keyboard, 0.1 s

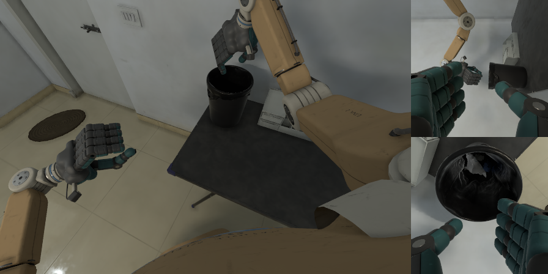R 108 409 685, -9 92 38, -98 -1 -22, 63, tips 0 -46 180, 43 43 184, 14 43 184, -14 43 184, -43 43 184. L -263 476 307, 91 -12 41, 12 99 2, 59, tips 0 44 180, 43 -41 184, 14 -41 184, -14 -41 184, -43 -41 184. Camera 1488, 0 81 58, 100 0 0

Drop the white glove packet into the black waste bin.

R> d3 r1 s16 i2 z7 thumb 0 -6 0 index 0 6 0 middle 0 5 0 ring 0 5 0 little 0 5 0 L> w1
